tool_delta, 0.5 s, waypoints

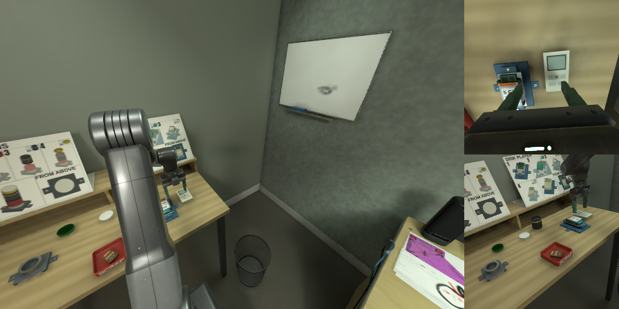R -294 585 606, 0 100 -1, 81 1 58, 80. Camera 659, 0 51 86, 100 0 0

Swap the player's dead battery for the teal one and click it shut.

R513539527499500501500
